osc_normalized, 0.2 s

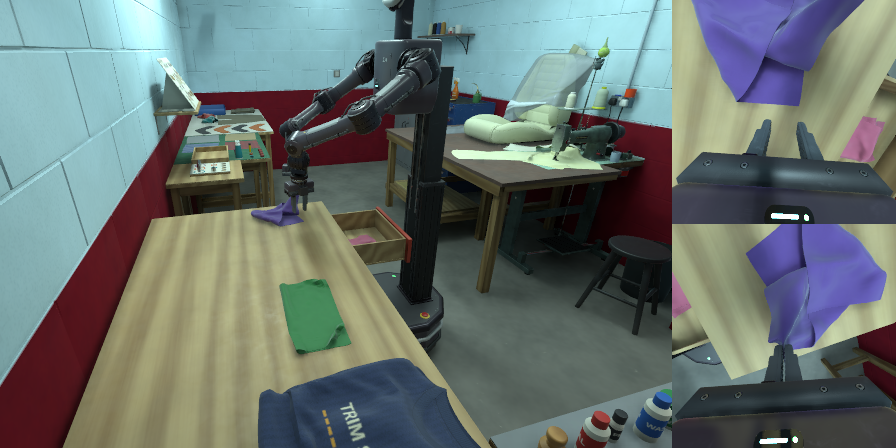R 501 -91 882, 8 10 -99, 97 -26 5, 3. L 516 99 874, 2 -9 -100, -97 -25 1, 36. Base. Camera 765 1501 1463, -25 -87 -42, -96 28 0

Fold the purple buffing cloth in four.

[-0.028, -0.118, 0.068, 0.025, -0.073, 0.048, 0.90, 0.049, -0.090, -0.063, 0.058, 0.018, 0.023, 0.35, 0.000, 0.000, 0.000]
